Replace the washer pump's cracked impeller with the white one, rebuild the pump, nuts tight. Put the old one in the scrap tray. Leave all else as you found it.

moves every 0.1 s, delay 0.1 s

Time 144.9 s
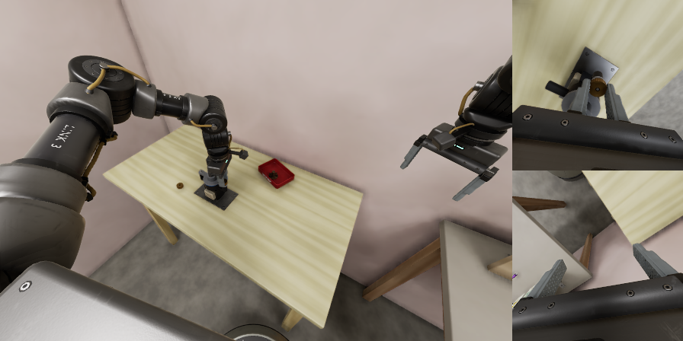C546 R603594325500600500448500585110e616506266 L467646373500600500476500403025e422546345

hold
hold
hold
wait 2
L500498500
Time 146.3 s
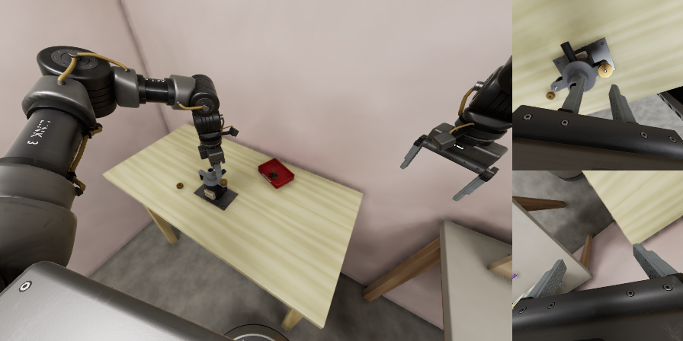C546 R603594325500600500448500585110e616506266 L461632374500600500546500411041e415541343

L465498511500438500500e478498493
L461502512500438500500e478501493
L458506513500439500500
L456509514500439500500
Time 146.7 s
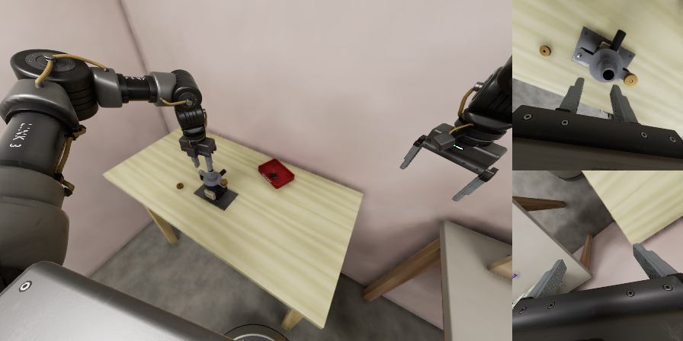C546 R603595325500600500448500585110e616506266 L448632379500600500597500474044e406542341

L455513515500438500500
L456516514500438500500e485511495
L460519513500439500500e488512496
L464521512500439501500e490515497
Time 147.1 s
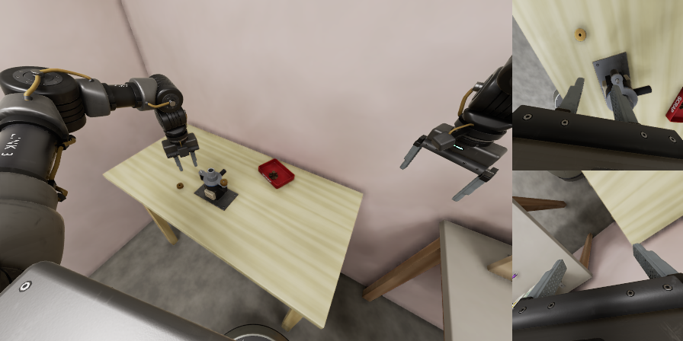C546 R603595325500600500448500585110e616506265 L431637385500600500584500554044e398548338

L468525510500438501500e491521498
L471529509500438500500
L475532508500438500500
L479535507500439500500
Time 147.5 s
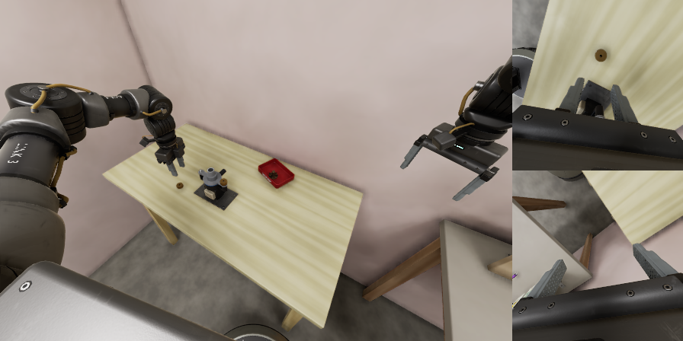C546 R603594325500600500448500585110e616506265 L418647389500600500517500599044e394555338

L486537504500442501500
L491537503500447501500
L496530501501460500500
L498521501501475500500
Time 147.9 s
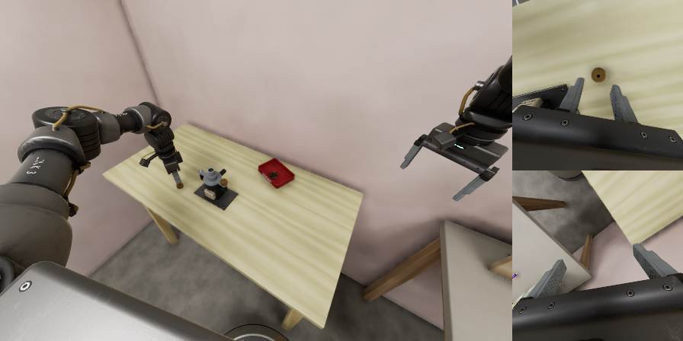C546 R603594325500600500448500585110e616506265 L413661391500600499445500584044e396567338

L500510500501488500500
L500503500500496500500
hold
hold
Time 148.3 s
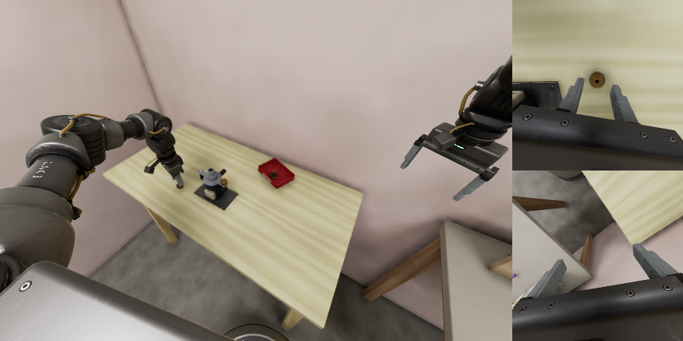C546 R603594325500600500448500585110e616506265 L413665391500600500432500573044e397571338

hold
hold
L500503499
L501507499
L501513499
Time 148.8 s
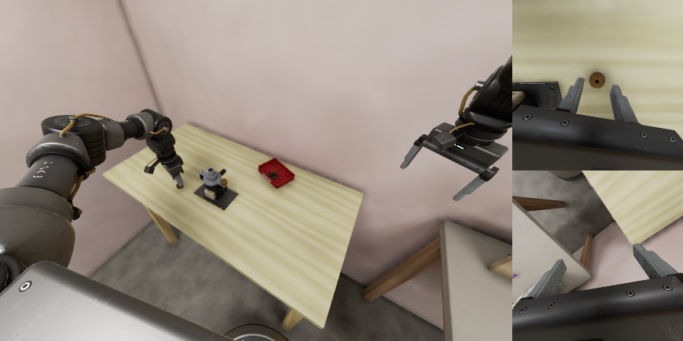C546 R603594325500600500448500585110e616506265 L413666391500600500433500574044e397571338

L501516500
L500515500
L500511500500500500473
L500506500
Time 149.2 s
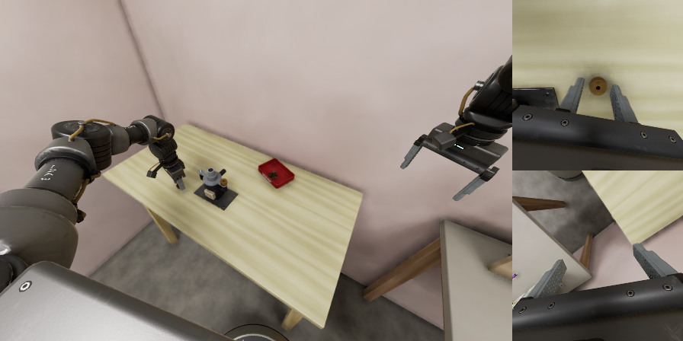C546 R603594325500600500448500585110e616506265 L413672391500600500433500574039e399575338

hold
hold
L500499499
L500495500500499500500
L500488500500497500500e497490500
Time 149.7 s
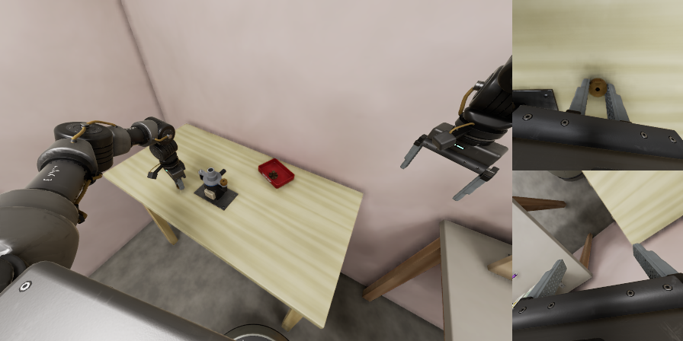C546 R603594325500600500448500585110e616506265 L413672391500600500433500574027e399576338

L502477500500490500500e494484499
L506467499500481500500
L513459499500472500500e493478499
L522454499500466500500e499470503
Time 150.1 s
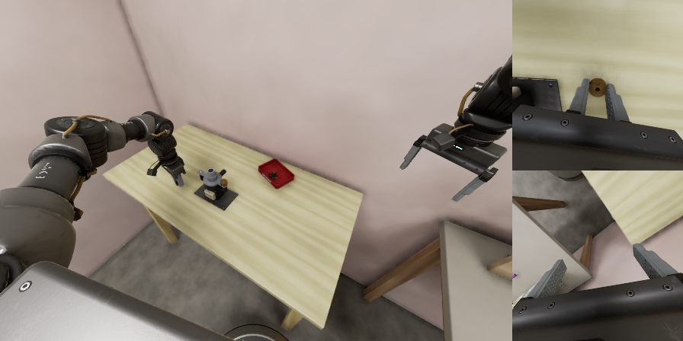C546 R603595325500600500448500585110e616506266 L415663391500600500421500561027e396569338

L530455499500464500500e506465505
L536459497499464500500e512466508
L541464497499465500500e519470508
L544468497499464500500e524472509
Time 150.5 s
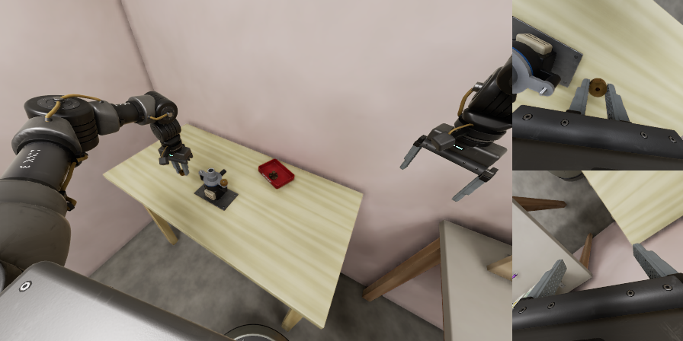C546 R603595325500600500448500585110e616506266 L424649390500600500403500524027e398559339

L541478498500464500500e524478508
L535488498500465500500e521490507
L521501498500475500500e511501504
L509508499500487499500
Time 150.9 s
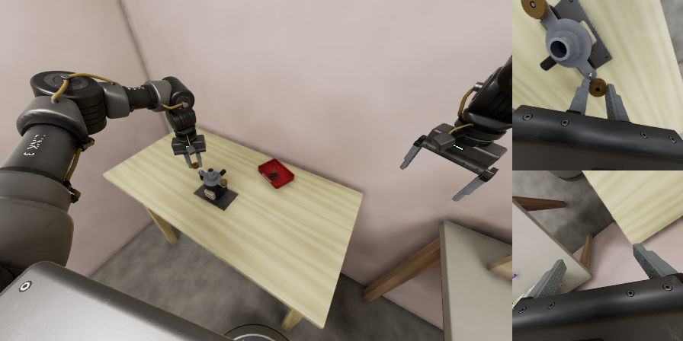C546 R603595325500600500448500585110e616506266 L439639389499600500403499477027e406551342

L501508500
hold
L500500500500500500500
hold
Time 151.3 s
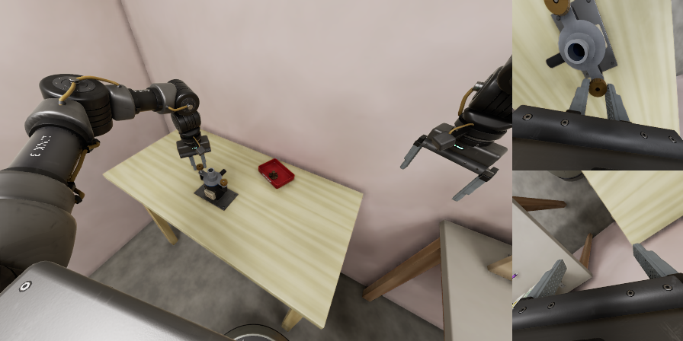C546 R603595325500600500448500585110e616506265 L442641389500600500406500466027e408552343

hold
hold
hold
L499500500
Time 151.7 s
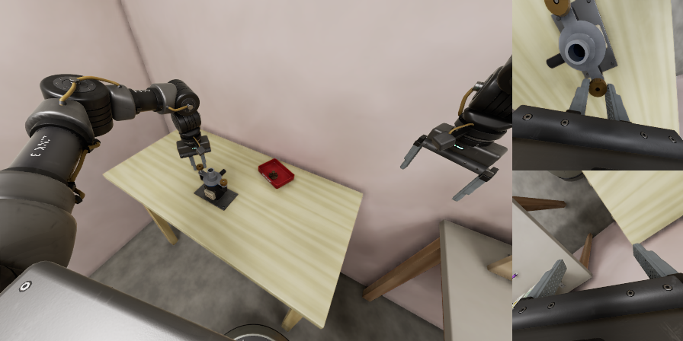C546 R603595325500600500448500585110e616506266 L442641389500600500406500466027e407553343

hold
hold
L500500500
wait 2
L500501500
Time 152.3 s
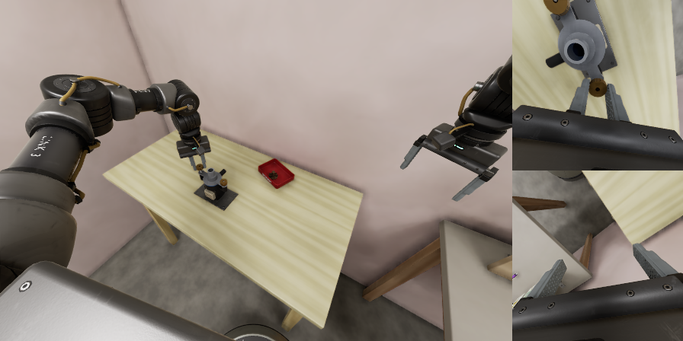C546 R603595325500600500448500585110e616506265 L442642389500600500406500466027e408553343

L500502500
L500504500
L500505500
L500506500
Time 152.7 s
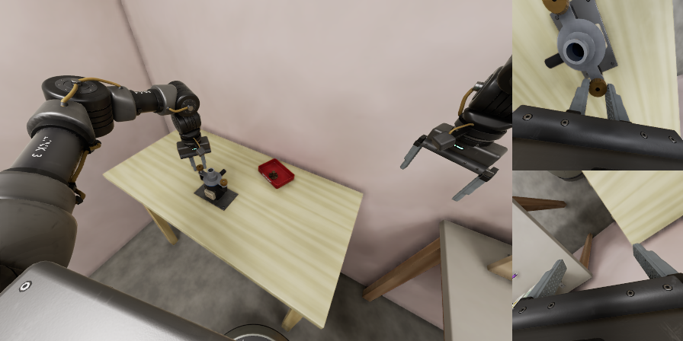C546 R603595325500600500448500585110e616506266 L442643389500600500406500466027e408553343

L500506500
L500505499
L500505499
hold
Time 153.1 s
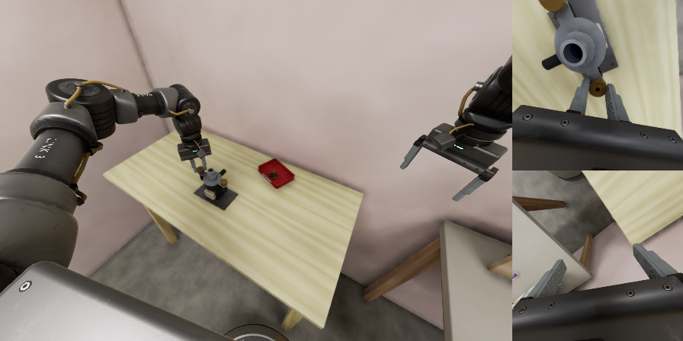C546 R603595325500600500448500585110e616506265 L442645389500600500406500466027e408555343

L500502500
L500499500
hold
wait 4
L500500500500524500500
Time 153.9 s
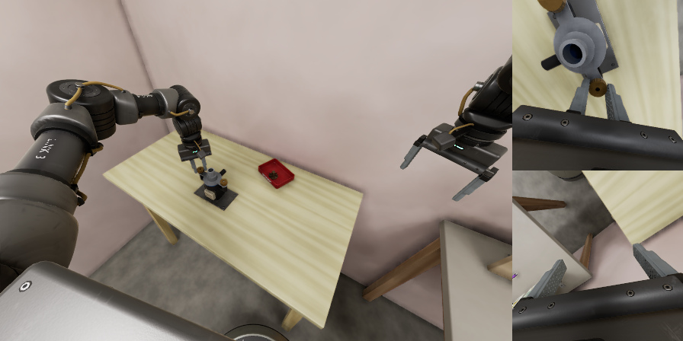C546 R603595325500600500448500585110e616506265 L442646389500600500406500466027e408555343

L500500500500549500500
L500501500500566500500
L500501500500567500500e503486500
L500501500500567500500
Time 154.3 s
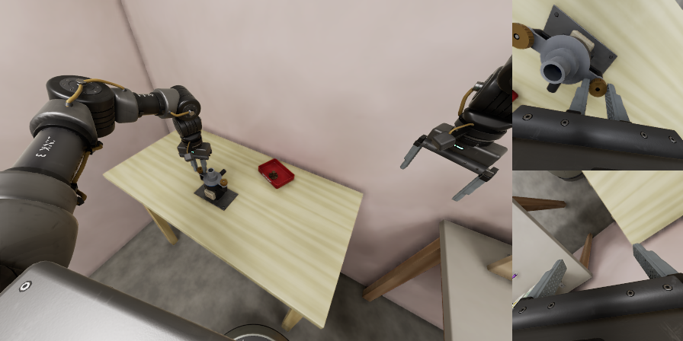C546 R603595325500600500448500585110e616506266 L442646389500600500404500528027e409553343

L500501500500567500500e502492500
L500501500500567500500e499501500
L500501500500568500500
L500501500500567500500e500500500
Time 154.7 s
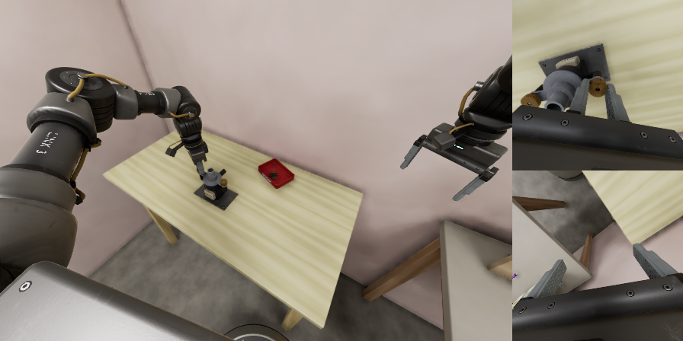C546 R603595325500600500448500585110e616506266 L442646389500600500462500592027e410550343

L500501500500567500500
L500501500500567500500e500501500
L500501500500568500500e499502500
L500501500500568500500
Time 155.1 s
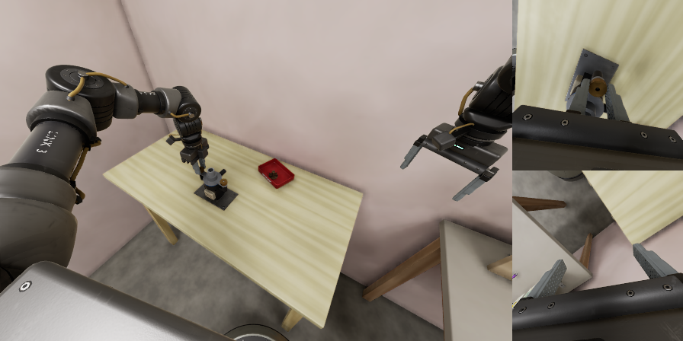C546 R603594325500600500448500585110e616506266 L442646389500600500548500588027e410549343

L500501500500568500500e499502500
L500501500500567500500e499503500
L500501500500567500500
L500501500500568500500e500500500
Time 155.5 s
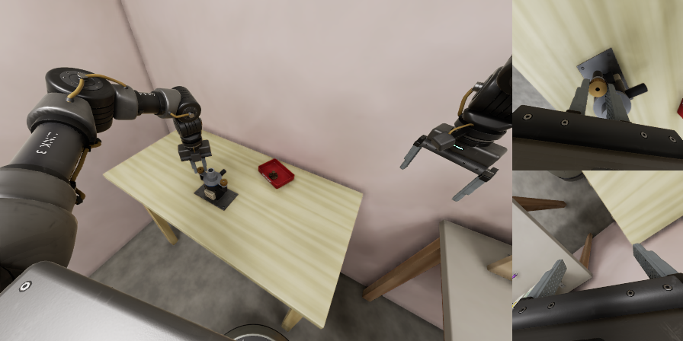C546 R603595325500600500448500585110e616506266 L442646389500600500599500517027e410550343

L500501501500568500500
L500501501500567500500e499503500
L500501500500567500500e499503500
L500501500500568500500
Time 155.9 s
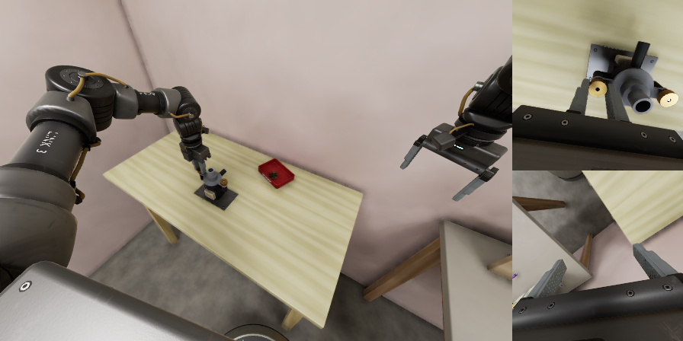C546 R603595325500600500448500585110e616506266 L442646389500600500575500434027e410549343

L500501500500568500500e500500500
L500501500500568500500e499503500
L501501500500567500500
L501501500500567500500
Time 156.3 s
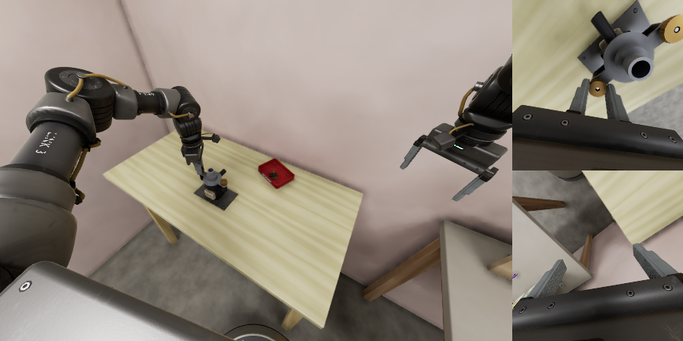C546 R603595325500600500448500585110e616506266 L442646389500600500494500400027e410550343

L501501500500564500500
L501501500500543500500
hold
hold
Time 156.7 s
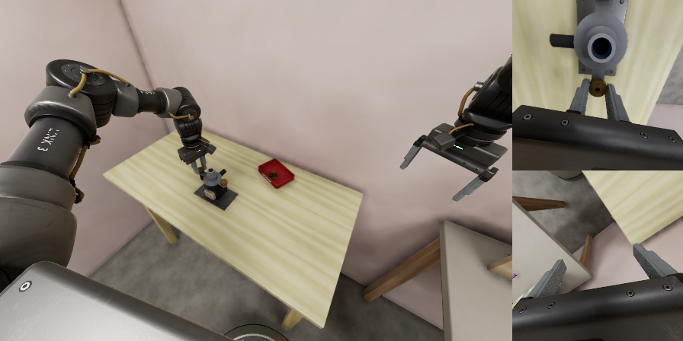C546 R603595325500600500448500585110e616506266 L442646389500600500431500428027e411547343

L500501500500500500500
hold
hold
L500500500
hold
hold
L500500500500500500500
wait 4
R492502502499502502460 L500500500500475500510
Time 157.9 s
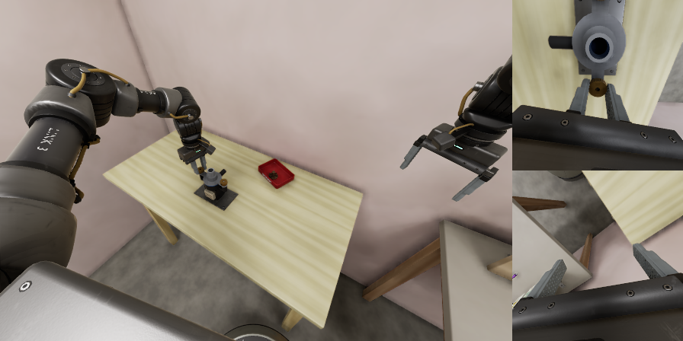C546 R603595325500600500448500585110e616506266 L442646389500600500430500429027e411547343

R482504504498505504460 L500501500500450500508
R468507507496508507460 L500501500500434500500
R458510510495511509460 L500501500500433500500
R447512513494514512460 L500500500500432500500
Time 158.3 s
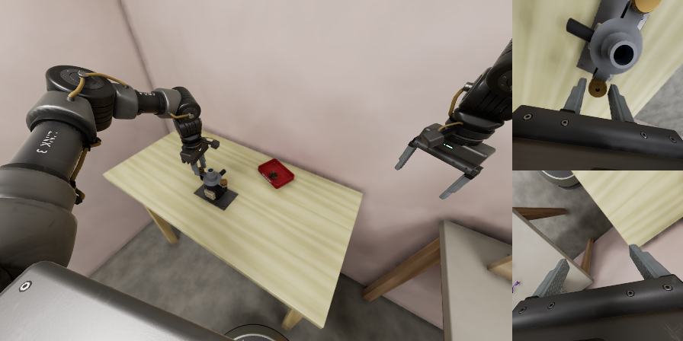C546 R597596326495600498453500588092e615508269 L442646389500600500475500403035e410550343

R441514514494516514460 L500500500500432500500
R438514515495516515460 L500500499500433500500
R436514515496517516461 L500499500500433500500e500504499
R436513516497517516500 L500500499500433500500
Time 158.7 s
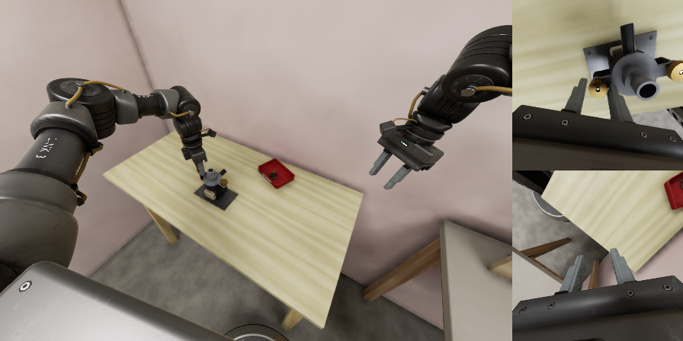C546 R575601332477597493471500596034e612517278 L442646389500600500560500420035e408555343

R437513517497517516500 L500499500500433500500e500498500
R437512518498517516500 L500500499500432500500
R437512518500517516500 L500499501500433500500e502498500
R437513518501517517500 L500500500500433500500e501499500
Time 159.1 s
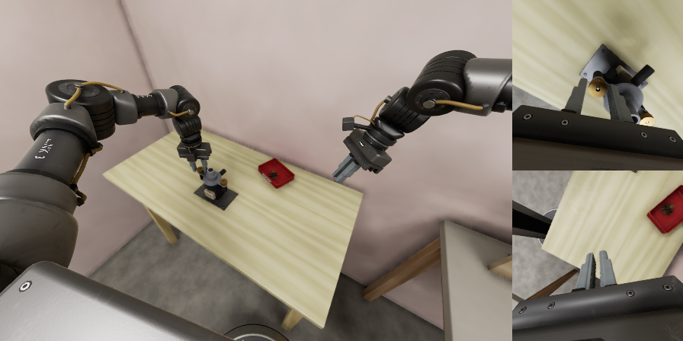C546 R551606339457590497494501600009e610529285 L442646389500600500600500497035e408555343

R437513519502517517500 L500499500500433500500e501498500
R438513519502517517500 L500500499500432500500e500498500
R439511520503517516500 L500500500500433500500
R438511520504517516500 L500500500500433500500e501499500
